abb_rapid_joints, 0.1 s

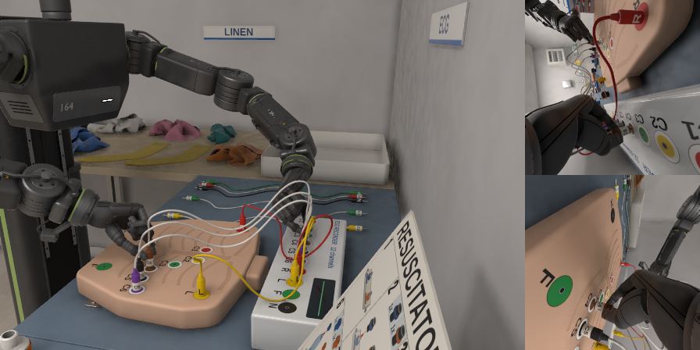R joints 38 73 -74 124 7 -17 -5, 460 -205 71, 77 -6 -64, 9 100 2, 0, tips 13 30 104, 13 49 105, 6 38 53, -8 36 47, -19 35 43. L joints 74 14 -94 48 -38 34 42, 680 -20 90, 71 -32 -63, 43 90 2, 0, tips 13 -31 103, 13 -49 105, 6 -37 53, -8 -37 47, -19 -35 43. Torso joints 729. Base. Camera 955 -721 431, -44 85 -30, 89 46 0
T_ROB_R: MoveAbsJ [38.2,73.4,-74.5,124.2,6.8,-16.9,-5.3], vmax, fine, tool0;
T_ROB_R: g_MoveTo 0.1;
T_ROB_R: Set_thumb [13.0,30.5,104.2];
T_ROB_R: Set_index [13.2,48.8,105.4];
T_ROB_R: Set_middle [5.7,37.6,52.8];
T_ROB_R: Set_ring [-8.1,36.0,47.1];
T_ROB_R: Set_little [-18.5,35.4,43.0];
T_ROB_L: MoveAbsJ [73.6,14.4,-94.5,48.3,-37.7,33.6,41.8], vmax, fine, tool0;
T_ROB_L: g_MoveTo 0.0;
T_ROB_L: Set_thumb [13.2,-30.7,103.4];
T_ROB_L: Set_index [13.2,-49.0,105.0];
T_ROB_L: Set_middle [5.8,-37.4,53.3];
T_ROB_L: Set_ring [-8.2,-36.6,47.1];
T_ROB_L: Set_little [-18.5,-35.5,42.9];
Set_torso [729.4];
Set_base [0.0,0.0,0.0];

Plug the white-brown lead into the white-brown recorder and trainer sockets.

T_ROB_R: MoveAbsJ [38.1,73.0,-74.8,123.3,6.9,-16.6,-5.5], vmax, fine, tool0;
T_ROB_R: g_MoveTo 0.0;
T_ROB_R: Set_thumb [19.9,64.7,84.8];
T_ROB_R: Set_index [21.2,13.7,82.9];
T_ROB_R: Set_middle [5.7,37.6,53.1];
T_ROB_R: Set_ring [-8.2,36.1,47.3];
T_ROB_R: Set_little [-18.3,35.5,43.1];
T_ROB_L: MoveAbsJ [73.0,13.2,-94.0,45.7,-37.4,34.7,40.7], vmax, fine, tool0;
T_ROB_L: g_MoveTo 0.1;
T_ROB_L: Set_thumb [19.0,-61.9,85.1];
T_ROB_L: Set_index [21.3,-16.4,84.5];
T_ROB_L: Set_middle [5.7,-37.3,53.6];
T_ROB_L: Set_ring [-8.2,-36.7,46.9];
T_ROB_L: Set_little [-18.3,-35.6,43.0];
Set_base [-0.1,0.1,0.0];
